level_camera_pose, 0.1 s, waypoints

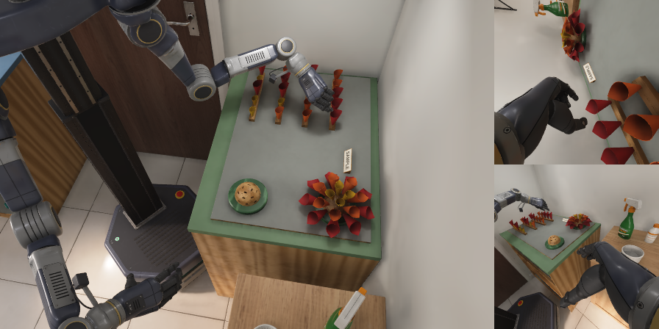R -274 892 290, -4 72 69, 98 -10 16, 96, tips 15 -12 123, 21 106 124, 4 106 125, -13 107 122, -28 104 102. L 238 931 885, 73 68 6, -7 0 100, 26, tips 15 -18 125, 15 -75 125, 6 -44 74, -10 -40 66, -21 -39 60. Base. Camera 1066, -4 83 56, 100 5 0
R432723322496572569598490516096t500500500i500500500m500500500r500500500l500500500 L559733471573568506493500600026t500500500i500500500m500500500r500500500l500500500 B500500500

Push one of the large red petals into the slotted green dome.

R431723322496572570598490516096 L560741470574567508491498600026i500501500r499500500l501500500
